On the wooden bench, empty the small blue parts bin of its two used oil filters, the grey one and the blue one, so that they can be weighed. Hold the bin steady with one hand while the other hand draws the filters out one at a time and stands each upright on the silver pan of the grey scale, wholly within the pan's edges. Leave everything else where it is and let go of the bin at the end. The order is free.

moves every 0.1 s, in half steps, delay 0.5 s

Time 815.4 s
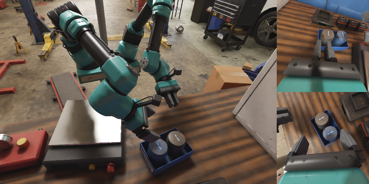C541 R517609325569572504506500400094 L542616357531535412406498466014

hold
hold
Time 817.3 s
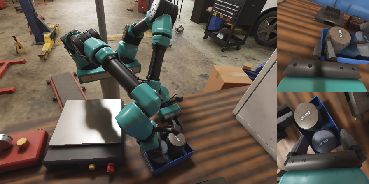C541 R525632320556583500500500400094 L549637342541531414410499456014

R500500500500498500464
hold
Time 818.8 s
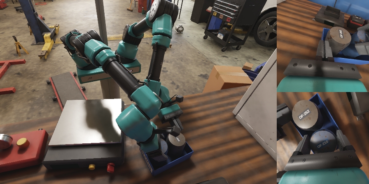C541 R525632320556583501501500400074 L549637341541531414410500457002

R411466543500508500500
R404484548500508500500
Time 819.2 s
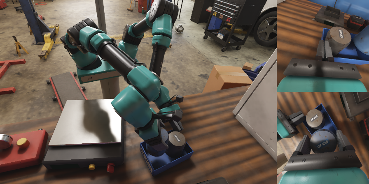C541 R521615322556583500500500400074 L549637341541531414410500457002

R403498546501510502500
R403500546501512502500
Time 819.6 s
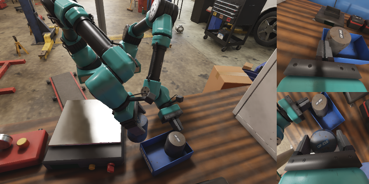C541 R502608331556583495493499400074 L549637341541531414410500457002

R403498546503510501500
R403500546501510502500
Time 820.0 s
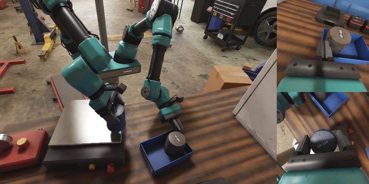C541 R481608342555583491484499401074 L549637341541531414410500457002

R420512539501506502500
R438516530501504502500
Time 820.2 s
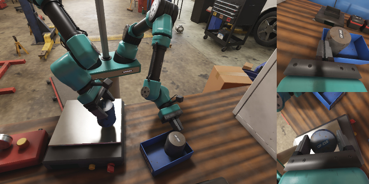C541 R470608347555583489480500402074 L549637341541531414410500457002

R452522522500504500500
R468526514
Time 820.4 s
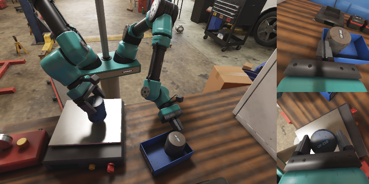C541 R459608352554583487476500403074 L549637341541531414410500457002

R482526510
R492524503
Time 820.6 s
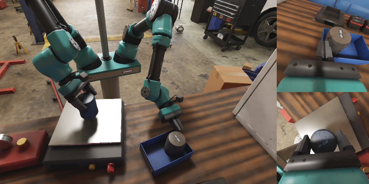C541 R450609357554583485473500404074 L549637341541531414410500457002

R497520499
R500510500
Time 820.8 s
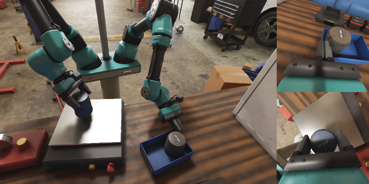C541 R443611360554583484472500404074 L549637341541531414410500457002

hold
hold
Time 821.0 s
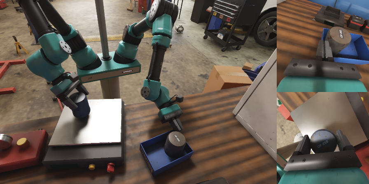C541 R440614361554583484471500404074 L549637341541531414410500457002

R500498500
hold
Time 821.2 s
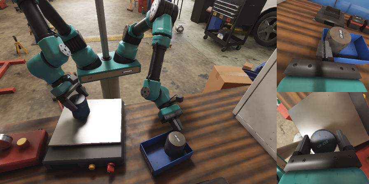C541 R440617361554583484471500404074 L549637341541531414410500457002

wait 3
R500500500500500500520
hold
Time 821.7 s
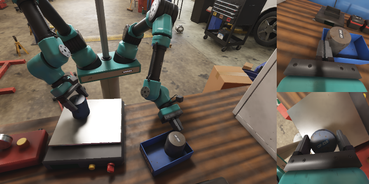C541 R440617361554583484471500404074 L549637341541531414410500457002

hold
hold
R500494500
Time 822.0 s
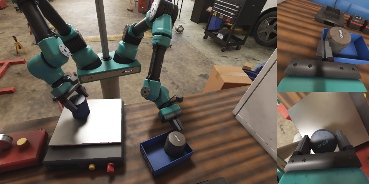C541 R440617361554583484471500404074 L549637341541531414410500457002

R503470501
R512446497499500498500
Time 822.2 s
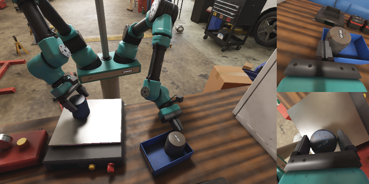C541 R440617361554583484471500404084 L549637341541531414410500457002

R546446483491504490500
R579460471482508481500
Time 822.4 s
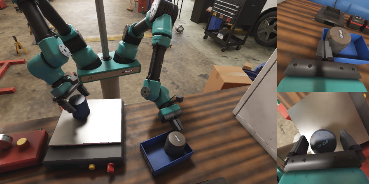C541 R440617361554583484471500404094 L549637341541531414410500457002

R596476464478512478500
R599486460477516480500
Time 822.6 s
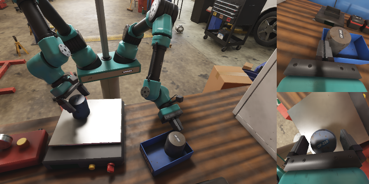C541 R440616361554583484471500404094 L549637341541531414410500457002

R597494461478520481500
R592496462478524486500
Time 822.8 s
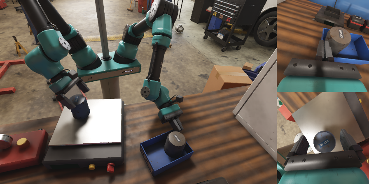C541 R442609361555582482471499404094 L549637341541531414410500456002

R586498463482530491500
R581500467485532496500
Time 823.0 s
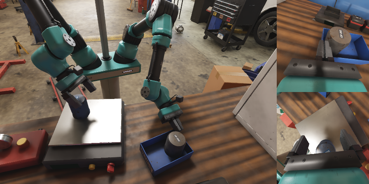C541 R452605357560576474467494406094 L549637341541531414410500456002

R568500471488528501500
R554500476493522504500
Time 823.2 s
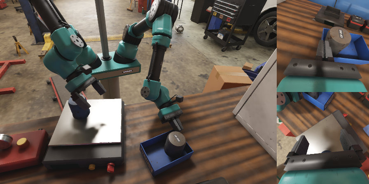C541 R463604353563568464460489409094 L549637341541531414410500456002

R546500479496520505500
R556500476497524507500
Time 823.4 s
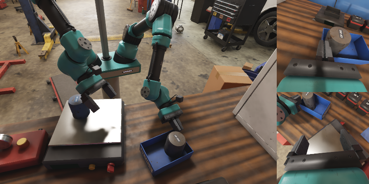C541 R473604349562562453451484414094 L549637341541531414410500456002

R566502472500530510500
R572506471505532511500
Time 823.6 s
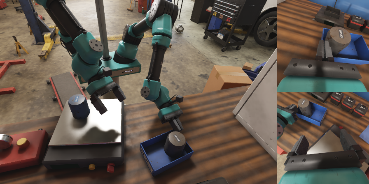C541 R481604346557559443441480421094 L549637341541531414410500456002

R573506472511532512500
R574506474517530510500
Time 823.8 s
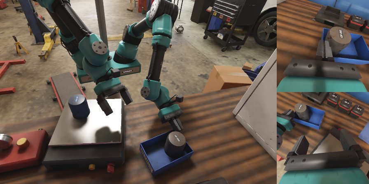C541 R486604343550559437435478427094 L549637341541531414410500456002

R577506475522526507500
R581510477525522505500
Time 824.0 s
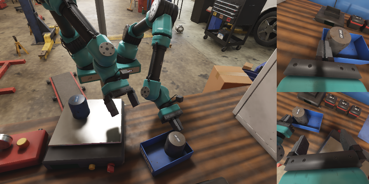C541 R493604340542560432429475434094 L549637341541531414410500456002

R583514476528518503500
R584518475529512497500
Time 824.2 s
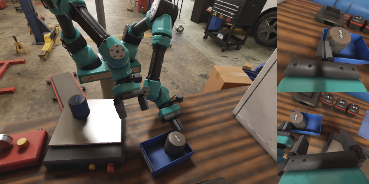C541 R501605337531563429423473442094 L549637341541531414410500456002

R587524475530508492500
R581532477528504488500
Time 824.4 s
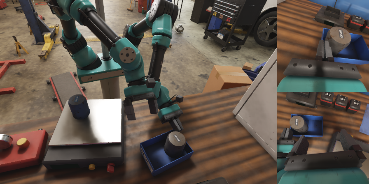C541 R509606334520570431418474450094 L549637341541531414410500456002

R575544478524500489500
R558554482517498489500
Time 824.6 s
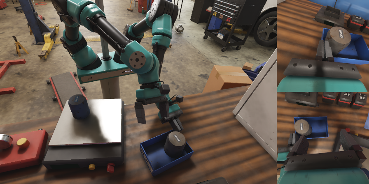C541 R518607332513577437414477454094 L549637341541531414410500456002

R534556489512498492500
R514542493507500496500
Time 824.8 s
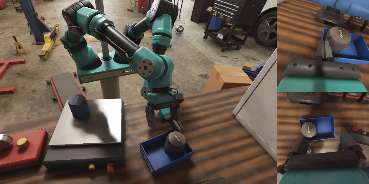C541 R527609329512583446412484455094 L549637341541531414410500456002

R505522497
R501504497
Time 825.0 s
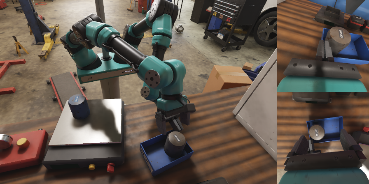C541 R536613327515588455411492455094 L549637341541531414410500456002

hold
hold
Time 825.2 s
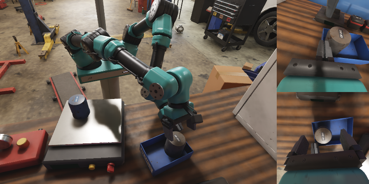C541 R542619325518590461411498454094 L549637341541531414410500456002

hold
R501520497
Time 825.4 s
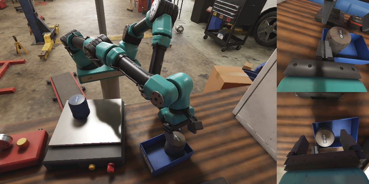C541 R543623325519591463411500454094 L549637341541531414410500456002

R501540494
R499546496
R499538498
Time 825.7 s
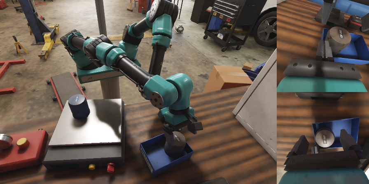C541 R543623325519591463411500454094 L549637341541531414410500456002

R500532500
R502528499
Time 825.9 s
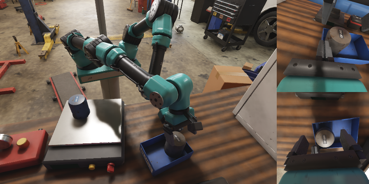C541 R543623325519591463411500454094 L549637341541531414410500456002

R500516500
R500504500
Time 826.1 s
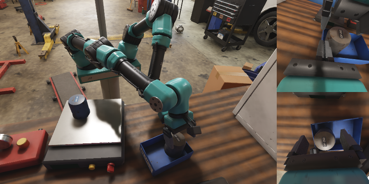C541 R543629324519591463411500454094 L549637341541531414410500457002

hold
R501500502500502500464
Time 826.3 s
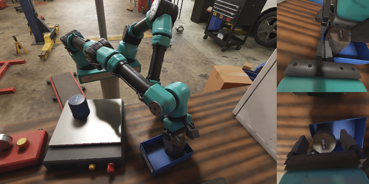C541 R543632324519591463411500454094 L549637341541531414410500457002

R500500500
R500500500500500500500
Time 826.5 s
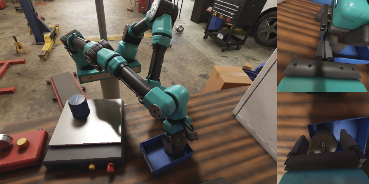C541 R543635324519591463411500454094 L549637341541531414410500457002

hold
hold
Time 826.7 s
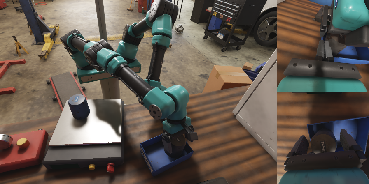C541 R543635324519591463411500454094 L549637341541531414410500457002

hold
hold
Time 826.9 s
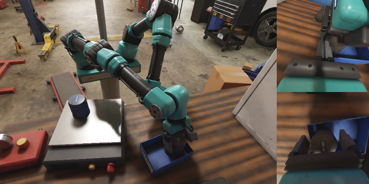C541 R543635324519591462411500455085 L549637341541531414410500457002

hold
R500478500
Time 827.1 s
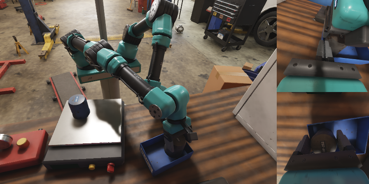C541 R543635324519591462411500455075 L549637341541531414410500457002

R500452500
R500424500
R496412501
R473408506
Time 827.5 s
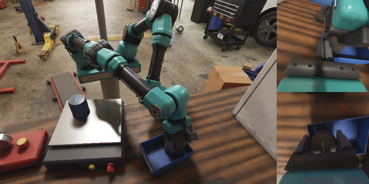C541 R543635324519591462411500455075 L549637341541531414410500457002

R446422513
R424442515500502500500
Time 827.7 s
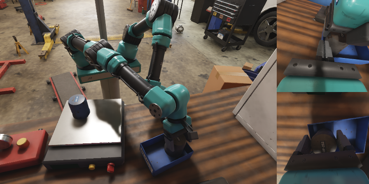C541 R543632324519591462411500454075 L549637341541531414410500456002

R411468519
R401482521
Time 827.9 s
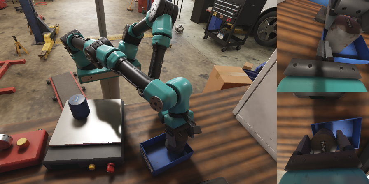C541 R543624324519591463411500454075 L549637341541531414410500456002

R395488523500502500500
R398496523
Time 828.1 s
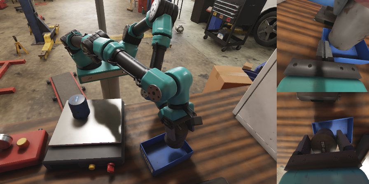C541 R539614325519591462411500455075 L549637341541531414410500456002

R395498523503502501500
R395498523503502501500
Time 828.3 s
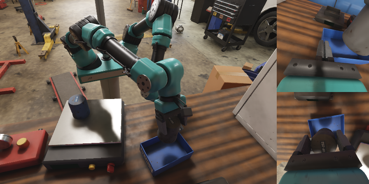C541 R530609327519590462411500455075 L549637341541531414410500456002

R392496522501504502500
R395498523
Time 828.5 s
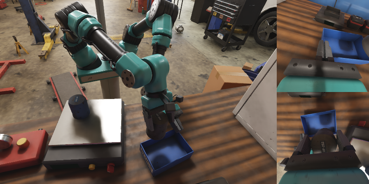C541 R519608329519590462410500455075 L549637341541531414410500456002

R395502523
R398506521500502500500
